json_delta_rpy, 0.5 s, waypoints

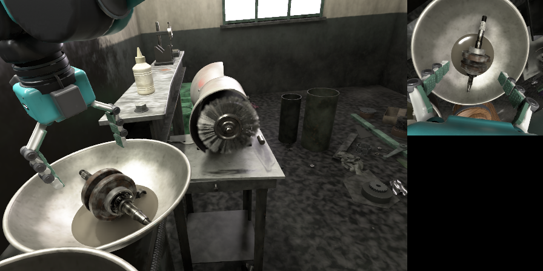R 768 -295 983, -3 -16 -99, -66 -74 14, 112. Camera 559 63 1206, 2 -89 -46, -100 1 -7

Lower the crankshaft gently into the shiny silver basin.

{"arm": {"position": {"x": -2.2, "y": 10.1, "z": 91.5}, "rotation": {"roll": -0.2, "pitch": -0.2, "yaw": 0.0}}}
